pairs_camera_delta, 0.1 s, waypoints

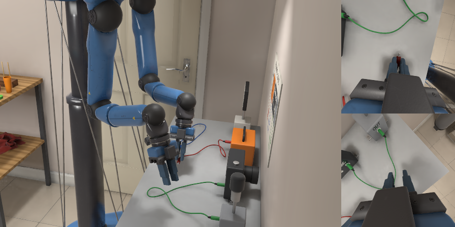R 0 219 1219, 24 96 12, -72 26 -65, 26. L 35 174 1455, -12 99 2, -98 -13 17, 11. Base. Camera 812, 4 -92 -40

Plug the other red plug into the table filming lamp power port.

R: position x=+0 y=+0 z=+1 | L: position x=+14 y=-21 z=+14 rotation rx=+1.8 ry=-6.0 rz=-2.9 grip=-11 | base forward=+0 left=+0 turn_left=+0.0
